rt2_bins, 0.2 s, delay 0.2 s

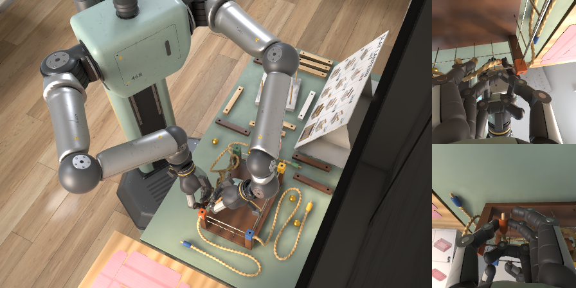R 473 -59 76, 40 7 -92, -46 88 -13, 11, tips 0 -16 145, 23 24 147, 0 13 147, -23 -21 97. L 516 -40 141, -48 -42 -77, 43 -88 21, 14, tips 0 16 145, 23 -57 147, 0 -16 147, -23 22 98. Base. Camera 1058 -305 1442, -46 25 -85, 55 83 -6

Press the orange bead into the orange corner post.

0 122 124 131 128 128 128 255 128 128 128 128 128 128 128 128 128 128 128 128 130 135 133 131 127 130 226 128 128 128 128 128 128 128 128 128 128 128 128 128 128 128
